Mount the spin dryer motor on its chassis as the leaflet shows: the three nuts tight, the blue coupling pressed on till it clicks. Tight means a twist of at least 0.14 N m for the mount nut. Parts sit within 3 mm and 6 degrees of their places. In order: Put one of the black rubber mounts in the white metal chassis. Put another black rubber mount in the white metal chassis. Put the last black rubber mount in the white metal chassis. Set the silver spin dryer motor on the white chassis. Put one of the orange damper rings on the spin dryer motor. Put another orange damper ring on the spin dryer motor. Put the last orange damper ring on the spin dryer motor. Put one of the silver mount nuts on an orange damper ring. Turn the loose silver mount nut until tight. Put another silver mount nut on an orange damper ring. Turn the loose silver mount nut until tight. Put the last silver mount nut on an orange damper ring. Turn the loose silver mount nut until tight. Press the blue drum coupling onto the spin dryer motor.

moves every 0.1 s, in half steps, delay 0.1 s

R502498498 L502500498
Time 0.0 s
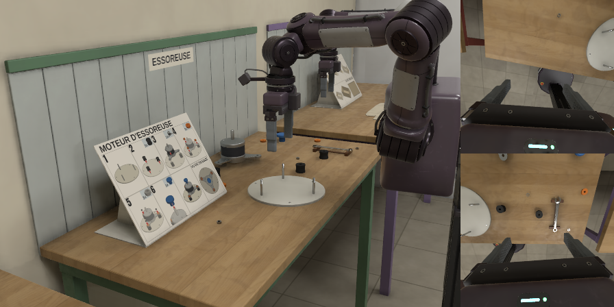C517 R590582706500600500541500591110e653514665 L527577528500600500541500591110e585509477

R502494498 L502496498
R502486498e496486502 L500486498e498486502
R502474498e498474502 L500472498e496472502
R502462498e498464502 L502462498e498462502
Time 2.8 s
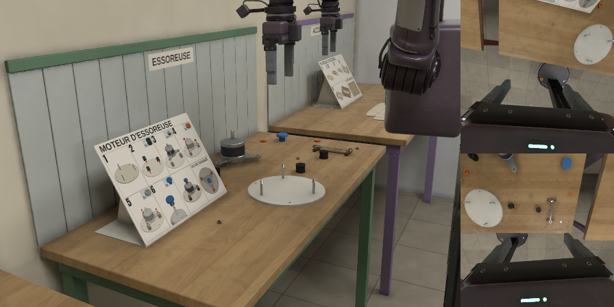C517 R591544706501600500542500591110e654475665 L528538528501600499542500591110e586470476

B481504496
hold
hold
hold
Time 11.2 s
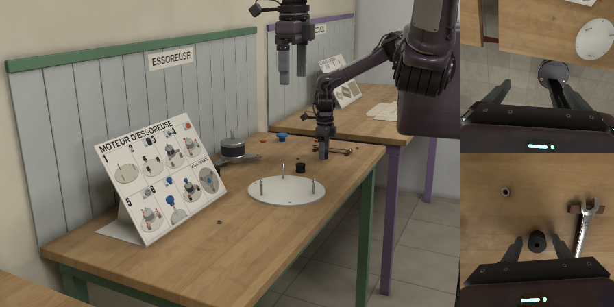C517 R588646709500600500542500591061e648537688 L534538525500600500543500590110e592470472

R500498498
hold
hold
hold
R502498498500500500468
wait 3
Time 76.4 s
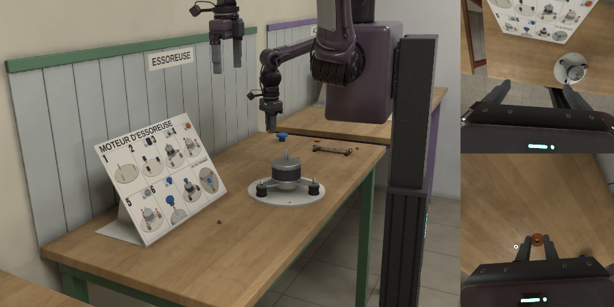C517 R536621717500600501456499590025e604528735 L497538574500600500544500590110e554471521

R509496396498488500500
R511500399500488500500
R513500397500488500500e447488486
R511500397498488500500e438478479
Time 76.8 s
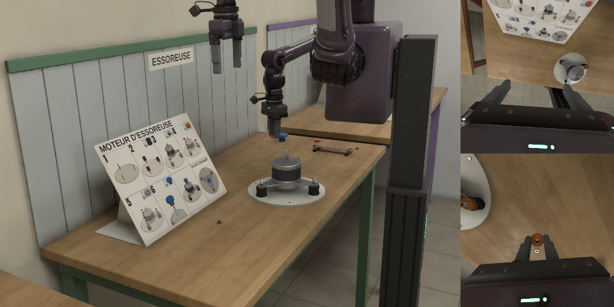C517 R538621695500600501448500585025e597528734 L496538574500600500544500590110e554471521

R510500401498488500500e432484473
R511500411500490500500
R508498422500490500500
R508500445
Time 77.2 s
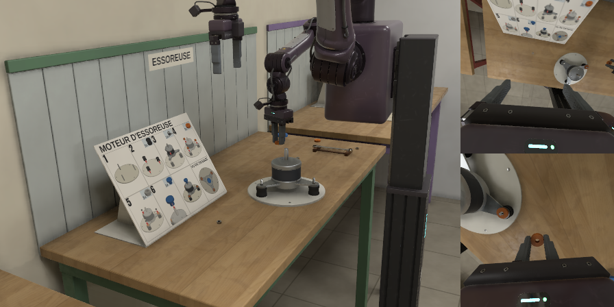C517 R540621674500600501441499581025e583525729 L496538574500600500544500590110e553471521

R505500468498496500500
R503500486
hold
R502498500
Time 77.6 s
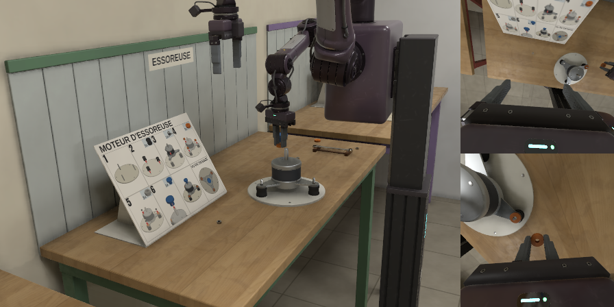C517 R540621667500600500439500579025e576525725 L496538574500600500544500590110e553471521

hold
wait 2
R502500502
hold
hold
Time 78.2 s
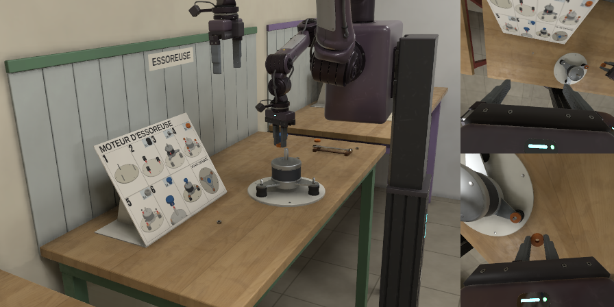C517 R540621668500600500439500579025e577526726 L496538574500600500544500590110e553471521

R502500500
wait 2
B496502498
B486508493
B472515487
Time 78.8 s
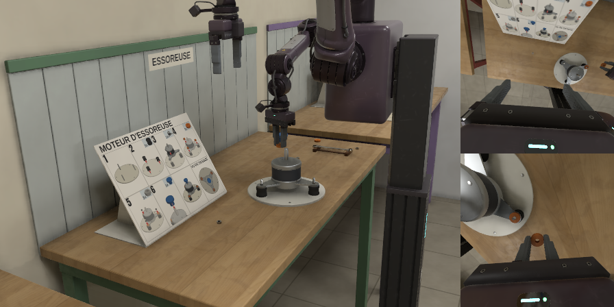C517 R541621668500600500439501579025e577526725 L496538574500600500544500590110e554471521

B461521482
B456523480
B458522481
B467518485
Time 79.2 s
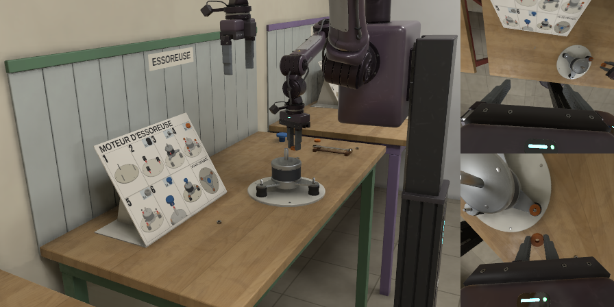C517 R555621656500600500443500582025e594525712 L506538565500600500548500588110e561471508

B481510491
hold
hold
hold
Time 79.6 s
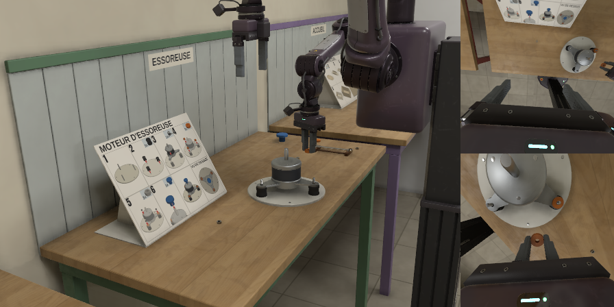C517 R563621648500600500445500584025e604526704 L511538557500600500551500586110e563471502

hold
hold
hold
hold
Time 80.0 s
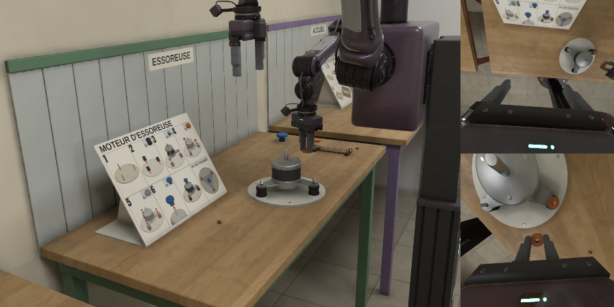C517 R562621650500600500446501584025e603526704 L510538560500600500551500586110e563471502

hold
hold
hold
R503494486500498500500e489486493
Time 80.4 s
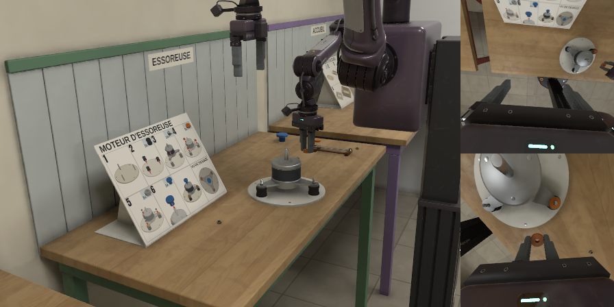C517 R562621649500600500445500584025e603526704 L510538559500600500551500586110e563471502

R505486470500496502500e476472481
R503478448500494502500e463474474
R502476428500492500500e444478460
R501484410500488500500e426470440
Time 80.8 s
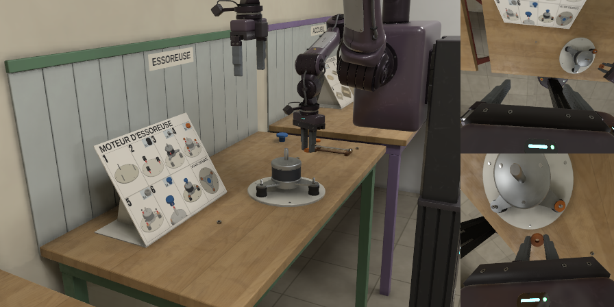C517 R562619643500600500443500582025e598521701 L511538559500600500551500586110e563471502

R500492401500488500500e419478427
R502510408500490500500e427502432
R504528420500490500500
R504534446498492500500
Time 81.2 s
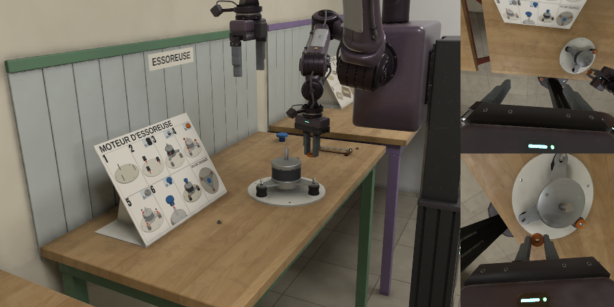C517 R562618623500600500436500577025e581518687 L510538559500600500551500586110e563471502

R503534470
R503528488
R504518498
hold
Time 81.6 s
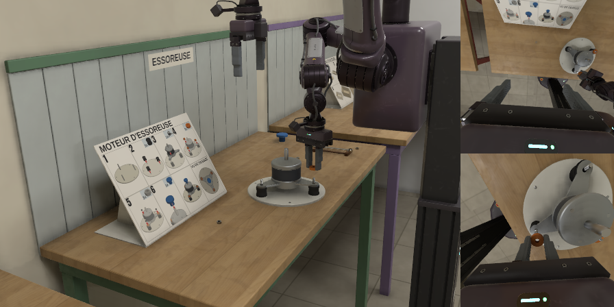C517 R562625614500600500434500575025e574523679 L510538559500600500551500586110e563471502

R502500500
hold
hold
hold
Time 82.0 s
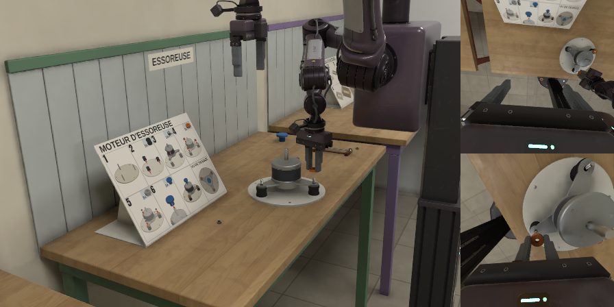C517 R562626614500600500434500575025e574524679 L510538559500600500551500586110e563471502

hold
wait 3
R502502498
R504506498
R504512498
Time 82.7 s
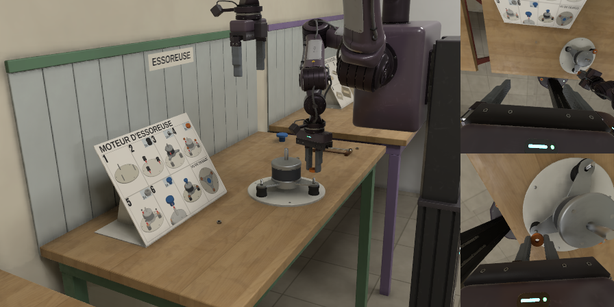C517 R562626614500600500434500575025e574524679 L510538559500600500551500586110e563471502

R504518496
R504522498
R502522500
R502522500
